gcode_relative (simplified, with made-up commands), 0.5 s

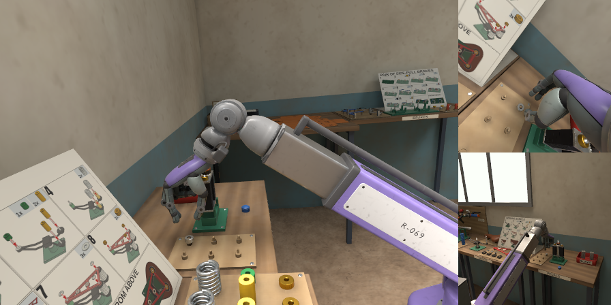R 615 -215 898, -1 0 -100, 96 -29 -1, 29, tips 15 25 122, 24 69 123, 6 69 123, -9 32 78, -19 32 70. Base. Camera 632 365 1181, -20 -94 -26, -97 23 -9

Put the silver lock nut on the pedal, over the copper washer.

G91 G1 X1.0 Y0.3 Z-41.9 A0.0 B0.0 C0.0 S28.9
